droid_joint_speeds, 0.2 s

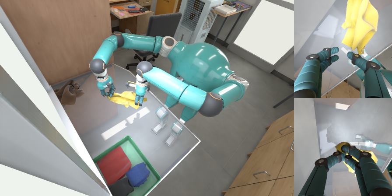R joints 101 71 -63 88 101 -101 -142, 531 -271 887, -17 4 -98, -98 -7 17, 0, tips 0 0 143, 12 4 146, -12 -6 144. L joints 133 29 -82 87 -72 85 -58, 449 -97 936, -1 -4 -100, -80 -60 3, 20, tips 0 19 145, 12 -18 146, -12 -18 146. Torso joints 377. Base. Camera 814 227 1574, -50 -38 -78, -71 69 12

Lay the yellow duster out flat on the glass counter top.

[0.00, 0.00, 0.00, 0.00, 0.00, 0.00, 0.00, 1.00, 0.000, 0.000, 0.000, 0.000, 0.000, 0.000, 0.000, 0.000, 0.000, -0.08, -0.16, 0.02, -0.08, -0.08, 0.03, -0.58, 0.84, 0.000, 0.000, 0.000, 0.000, 0.000, 0.000, 0.000, 0.000, 0.000, 0.000, 0.000, 0.000, 0.00]
